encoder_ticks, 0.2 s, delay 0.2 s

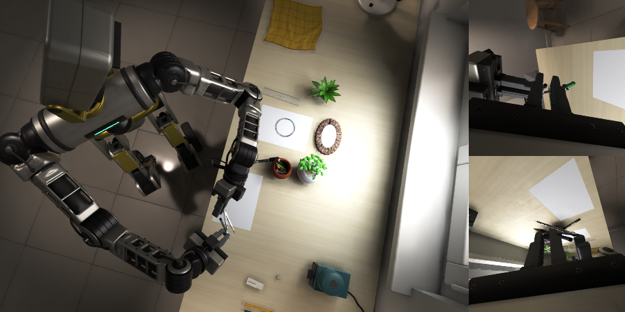R joints 72 -10 -38 51 -112 94 115, 528 123 944, -9 59 -81, -93 -34 -14, 12. L joints 28 44 -13 121 -102 72 -120, 459 146 942, 45 -70 -56, -9 58 -81, 14. Torso joints 325. Camera 481 195 1803, -17 9 -98, 50 86 0
2870,1938,1617,2630,768,3112,3356,12,2363,2548,1895,3425,883,2871,686,14,325

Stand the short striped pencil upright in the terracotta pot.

2869,1938,1616,2630,768,3112,3355,0,2389,2531,1871,3388,870,2869,669,14,325
